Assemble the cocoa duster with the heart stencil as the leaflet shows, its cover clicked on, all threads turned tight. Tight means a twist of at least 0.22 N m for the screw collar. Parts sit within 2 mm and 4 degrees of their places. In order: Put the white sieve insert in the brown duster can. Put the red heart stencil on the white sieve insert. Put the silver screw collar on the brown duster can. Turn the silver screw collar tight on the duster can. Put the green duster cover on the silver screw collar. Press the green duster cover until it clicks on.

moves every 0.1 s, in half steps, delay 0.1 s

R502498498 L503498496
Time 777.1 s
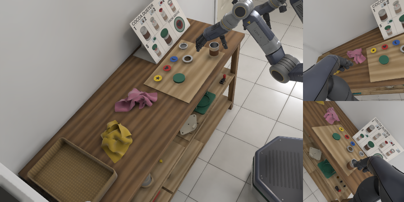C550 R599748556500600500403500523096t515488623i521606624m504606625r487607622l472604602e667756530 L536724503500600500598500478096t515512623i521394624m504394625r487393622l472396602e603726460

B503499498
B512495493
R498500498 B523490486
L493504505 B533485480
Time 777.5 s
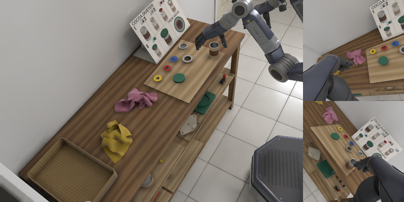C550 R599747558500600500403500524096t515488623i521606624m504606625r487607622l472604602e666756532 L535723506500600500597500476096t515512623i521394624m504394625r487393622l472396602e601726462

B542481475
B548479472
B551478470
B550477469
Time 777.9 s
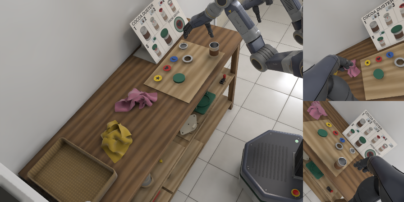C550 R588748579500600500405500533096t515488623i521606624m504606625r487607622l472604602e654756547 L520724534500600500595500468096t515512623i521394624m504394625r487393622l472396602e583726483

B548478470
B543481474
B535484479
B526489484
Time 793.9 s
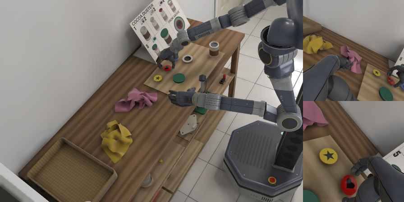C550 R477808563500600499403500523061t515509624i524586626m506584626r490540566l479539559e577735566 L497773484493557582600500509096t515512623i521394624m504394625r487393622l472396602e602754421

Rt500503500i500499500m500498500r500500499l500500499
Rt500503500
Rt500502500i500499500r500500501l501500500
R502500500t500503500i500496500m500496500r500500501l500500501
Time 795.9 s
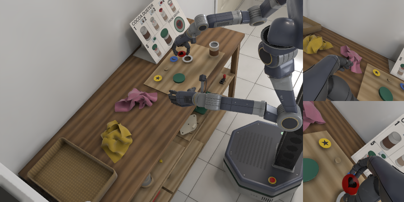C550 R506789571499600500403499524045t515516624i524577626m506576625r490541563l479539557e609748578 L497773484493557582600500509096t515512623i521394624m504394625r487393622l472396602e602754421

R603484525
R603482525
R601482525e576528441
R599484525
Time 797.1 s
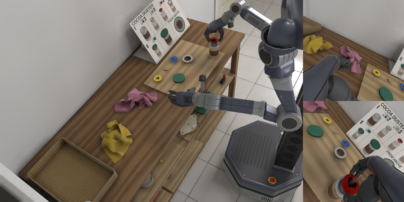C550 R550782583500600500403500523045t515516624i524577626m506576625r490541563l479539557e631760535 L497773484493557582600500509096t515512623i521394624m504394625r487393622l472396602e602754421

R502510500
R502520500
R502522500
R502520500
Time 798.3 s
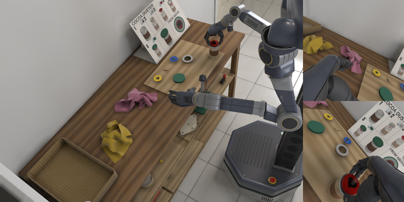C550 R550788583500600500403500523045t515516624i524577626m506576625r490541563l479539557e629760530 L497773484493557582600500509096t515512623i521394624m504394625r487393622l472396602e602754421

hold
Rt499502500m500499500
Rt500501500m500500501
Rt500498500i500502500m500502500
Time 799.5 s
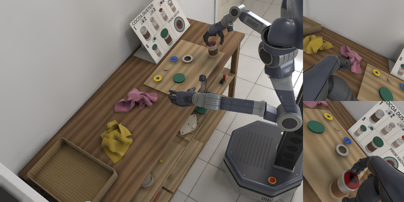C550 R549788583500600500403500523064t515508624i524586626m507589625r490541565l478539559e629760530 L497773484493557582600500509096t515512623i521394624m504394625r487393622l472396602e602754421

R502474498m500499500
R502470500m500497500
Rm500496500
R502496498
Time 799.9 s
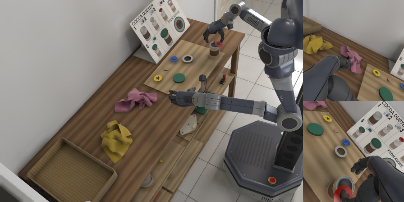C550 R550784584500600500403500523063t515508624i524586626m507587626r490540566l478539559e631760534 L497773484493557582600500509096t515512623i521394624m504394625r487393622l472396602e602754421

hold
hold
hold
hold
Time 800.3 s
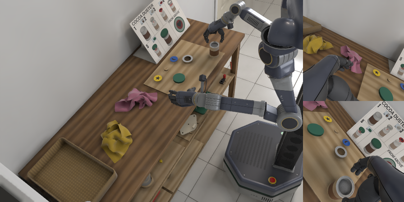C550 R550784583500600500403500523062t515508624i524586626m507586626r490540566l478539559e631760534 L497773484493557582600500509096t515512623i521394624m504394625r487393622l472396602e602754421

hold
hold
hold
hold
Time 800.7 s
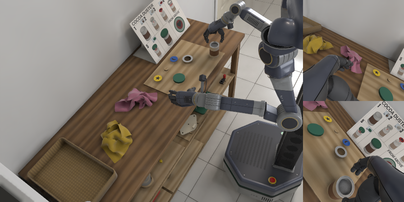C550 R550784583500600500403500523062t515508624i524586626m507586626r490540566l478539559e631760534 L497773484493557582600500509096t515512623i521394624m504394625r487393622l472396602e602754421

hold
hold
hold
hold
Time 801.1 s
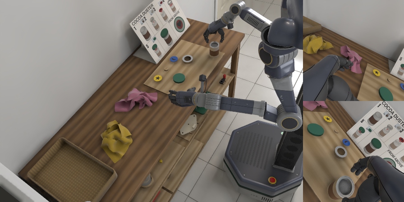C550 R550784583500600500403500523062t515508624i524586626m507586626r490540566l478539559e631760534 L497773484493557582600500509096t515512623i521394624m504394625r487393622l472396602e602754421

hold
B497500500
B487500500
B473500501
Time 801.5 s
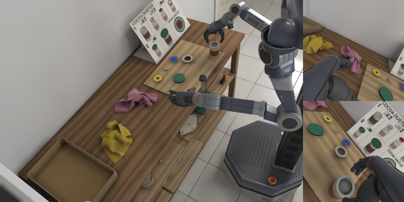C550 R551785583501600500403501523062t515508624i524586626m507586626r490540566l478539559e633760533 L498774483493557582600499509096t515512623i521394624m504394625r487393622l472396602e604754420

B460500501
B451500501
B444500501
B440500501
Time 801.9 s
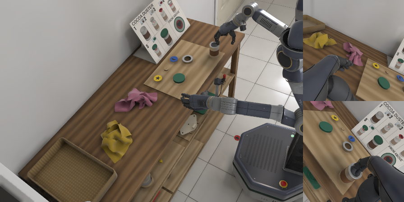C550 R567784575500600500403500523062t515508624i524586626m507586626r490540566l478539559e645760526 L516773475493557582600500509096t515512623i521394624m504394625r487393622l472396602e617754413

B440500501
B445500502
B452500501
B462500501
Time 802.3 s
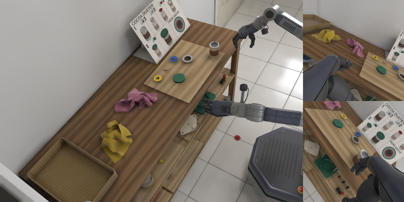C550 R593784563500600500403500523062t515508624i524586626m507586626r490540566l478539559e673760515 L541773463492557582600500509096t515512623i521394624m504394625r487393622l472396602e645754401

B475500501
B489500500
hold
hold
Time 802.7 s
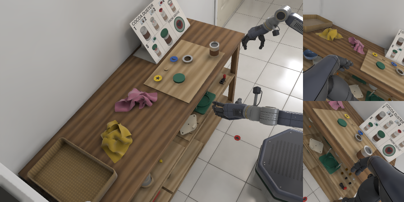C550 R599784560500600500403500523062t515508624i524586626m507586626r490540566l478539559e680760512 L547773460492557582600500510096t515512623i521394624m504394625r487393622l472396602e651754399

hold
hold
hold
hold
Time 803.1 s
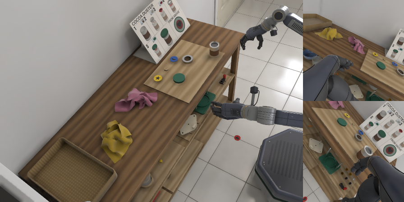C550 R598784561500600500403500523062t515508624i524586626m507586626r490540566l478539559e679760512 L547773461492557582600500509096t515512623i521394624m504394625r487393622l472396602e651754398

hold
hold
hold
hold
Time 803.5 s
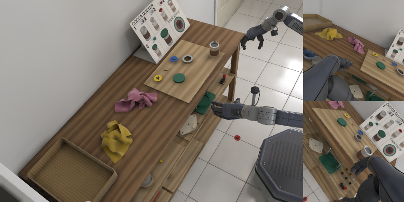C550 R598784561500600500403500523062t515508624i524586626m507586626r490540566l478539559e679760512 L546773461492557582600500509096t515512623i521394624m504394625r487393622l472396602e651754399

R504502499 L504500499
R502508498e500510500 L502508498e500510500
R502516500e501520504 L502516498e500520502
R502524500e503526505 L502524500e500528502
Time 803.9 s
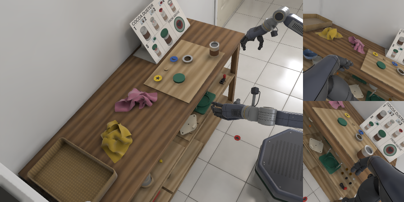C550 R598786561500600500403500523062t515508624i524586626m507586626r490540566l478539559e679761511 L547775460492557582600500510096t515512623i521394624m504394625r487393622l472396602e651755398

R502530500e502532502 L502530500e500532502
R502536498e500538500 L502536500e500538500
R502542500e499540496 L502542498e500540500
R502548498e496540491 L502550498e500540498
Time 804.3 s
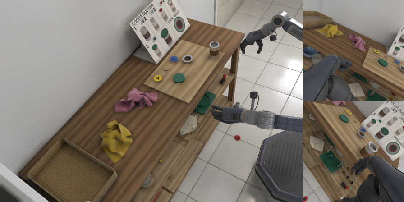C550 R598793561500600500403500523062t515508624i524586626m507586626r490540566l478539559e679768512 L547782461492557582600500509096t515512623i521394624m504394625r487393622l472396602e651762399

R502550498e496540491 L502550500e500540498
R502544500e498540498 L502542500e498542500
R502538500e502542502 L500538498e500542502
R502538500e501542504 L502538498e500542502
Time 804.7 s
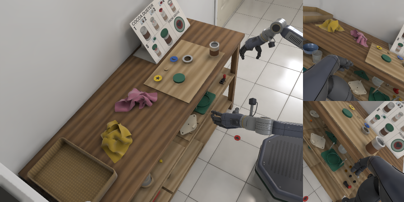C550 R598805561500600500403500523062t515508624i524586626m507586626r490540566l478539559e679779510 L546794461492557582600500509096t515512623i521394624m504394625r487393622l472396602e651773398

R502540500e502542502 L502538500e500542500
R502540500e500542500 L502540500e498542500
R502542498e500542500 L502542500e500542500
R502542500e500542500 L502542500e500542500
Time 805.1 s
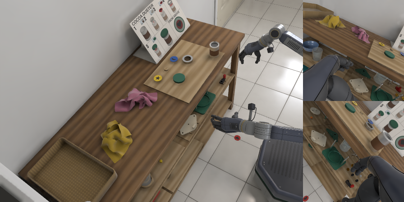C550 R598813561500600500403500523062t515508624i524586626m507586626r490540566l478539559e679786510 L547802461492557582600500509096t515512623i521394624m504394625r487393622l472396602e651780398

R500540500e500542502 L502540498e500542502
R502538500e501542504 L502538498e500542502
R502540498e502542500 L502540500e500542500
R502540498e502542500 L500540500e498542500
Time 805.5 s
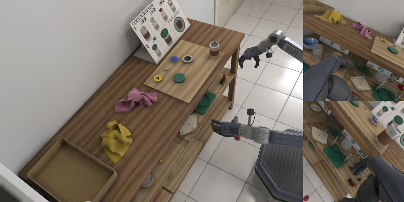C550 R598823561500600500403500523062t515508624i524586626m507586626r490540566l478539559e679797510 L547812461492557582600500509096t515512623i521394624m504394625r487393622l472396602e651791398

R502542500e500542500 L500542500e500542500
R502540500e500542502 L502540500e500542502
R502540500e500542500 L502540500e500542500
R502538500e502542502 L502538498e500542500
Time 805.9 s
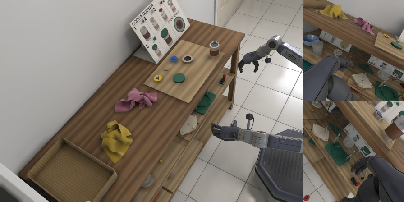C550 R598832561500600500403500523062t515508624i524586626m507586626r490540566l478539559e679807510 L546821461492557582600500509096t515512623i521394624m504394625r487393622l472396602e651801398

R502540498e502542500 L502540498e500542500
R500542498e500542500 L502542500e500542500
R500542500e500542500 L502542500e500542500
R502542500e500542500 L502540500e500542502
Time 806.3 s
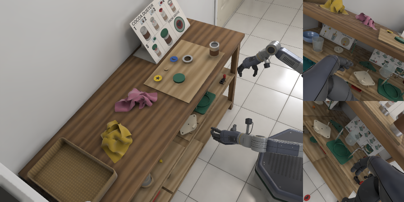C550 R598842561500600500403500523062t515508624i524586626m507586626r490540566l478539559e678816510 L547831461492557582600500509096t515512623i521394624m504394625r487393622l472396602e651810398

R502540500e502542500 L502540500e500542502
R502538500e502542502 L500538500e500542502
R502540500e502540502 L500538498e500542500
R502540498e500540500 L502540498e500540500
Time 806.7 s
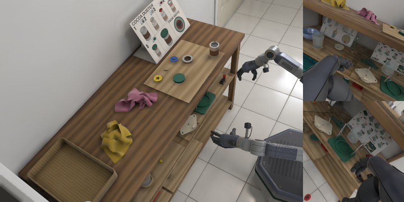C550 R598851561500600500403500523062t515508624i524586626m507586626r490540566l478539559e679825510 L546840461492557582600500510096t515512623i521394624m504394625r487393622l472396602e651819398

R502538498e500540502 L502538500e500540500
R500540500e500540500 L502540500e500540500
R500538500e500540502 L502538500e500540500
R502536500e502540502 L500536498e500540500
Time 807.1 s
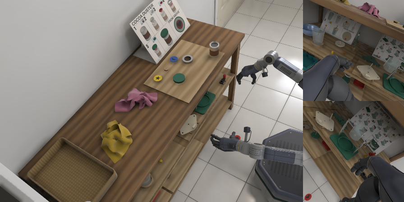C550 R598860561500600500403500523062t515508624i524586626m507586626r490540566l478539559e679834510 L547849461492557582600500509096t515512623i521394624m504394625r487393622l472396602e651828398

R502532500e503540507 L500532498e500540502
R502528500e506540513 L502526500e500540502
R502520500e504530511 L502520500e500530502
R500512498e501516504 L502512500e500516502
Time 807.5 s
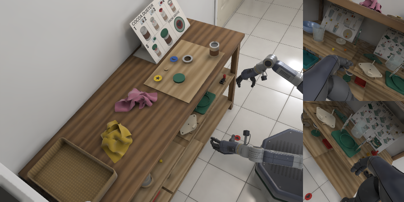C550 R598866561500600500403500523062t515508624i524586626m507586626r490540566l478539559e679840512 L547854461492557582600500509096t515512623i521394624m504394625r487393622l472396602e651835398

Re500504500
hold
hold
hold
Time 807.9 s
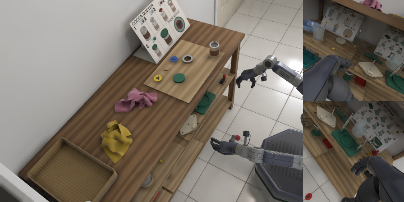C550 R598866561500600500403500523062t515508624i524586626m507586626r490540566l478539559e679842512 L547855461492557582600500509096t515512623i521394624m504394625r487393622l472396602e651837399

R502502500 L500502500
R502508500e500508500 L500508500e498508500
R502516498e500518500 L502516500e500518500
R500524498e500526502 L502524498e500526500
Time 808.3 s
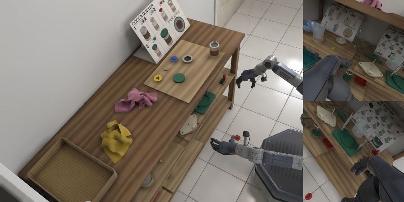C550 R598868561500600500403500523062t515508624i524586626m507586626r490540566l478539559e679843512 L547857461492557582600500509096t515512623i521394624m504394625r487393622l472396602e651837399

R500530500e500532502 L502530500e500532500
R502538500e500538500 L500538500e500538500
R502544500e499540496 L500544500e500540500
R500550500e494540487 L502550500e500540498
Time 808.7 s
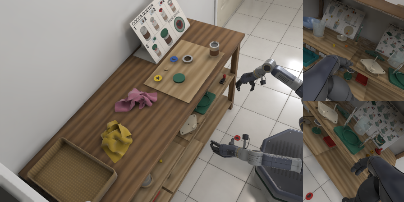C550 R598877561500600500403500523062t515508624i524586626m507586626r490540566l478539559e679852511 L546866461492557582600500510096t515512623i521394624m504394625r487393622l472396602e651846399

R502548500e496540489 L502548500e500540498
R502542498e500540498 L502542498e500540500
R500538500e502540502 L500538498e500540500
R500538500e500540502 L502538500e500540500
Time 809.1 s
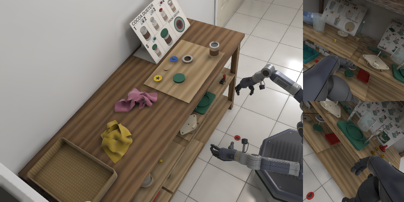C550 R598887561500600500403500523062t515508624i524586626m507586626r490540566l478539559e679861510 L547876461492557582600500509096t515512623i521394624m504394625r487393622l472396602e651855398

R502538500e502540502 L502538500e500542502
R502538500e502540500 L500538500e500542502
R502538500e500540502 L500538500e500540500
R500540500e500540500 L502540498e500540500
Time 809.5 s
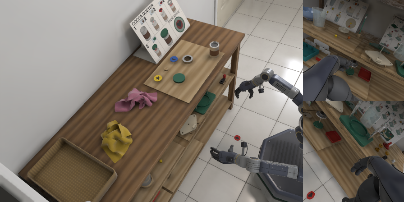C550 R598896561500600500403500523062t515508624i524586626m507586626r490540566l478539559e679870510 L547885461492557582600500510096t515512623i521394624m504394625r487393622l472396602e651864398

R500540500e500540500 L502538498e500540500
R502538500e502540500 L500538500e500540500
R502536498e502540502 L500536500e498540500
R500540498e500540500 L502540500e500540500
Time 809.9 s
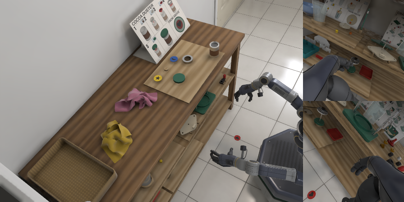C550 R598904561500600500403500523062t515508624i524586626m507586626r490540566l478539559e679879510 L547893461492557582600500510096t515512623i521394624m504394625r487393622l472396602e651873398

R500540500e500540500 L502540500e500540500
R502538500e500540502 L500538500e500540500
R502540500e500540500 L500538500e500540500
R500538500e500540500 L502538500e500540502
